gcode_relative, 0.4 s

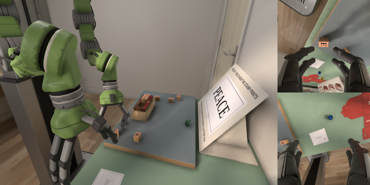R 417 -330 923, 9 5 -99, -27 -96 -8, 126, tips 18 -74 147, 18 74 147, -18 74 147, -18 -74 147. L 368 -105 840, 18 -29 -94, 85 53 0, 49, tips 18 32 147, 18 -33 147, -18 -32 147, -18 32 147. Base. Camera 620 -553 1212, -29 87 -40, 95 31 -1

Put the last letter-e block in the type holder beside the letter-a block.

T2 G91 G1 X-0.5 Y-0.8 Z-10.5 A0.0 B0.0 C0.3 S38.8
T2 M100 (thumb) 0.0 -5.2 0.0
T2 M100 (index) 0.0 5.4 0.1
T2 M100 (middle) 0.0 4.7 0.5
T2 M100 (ring) 0.0 -4.9 -0.1
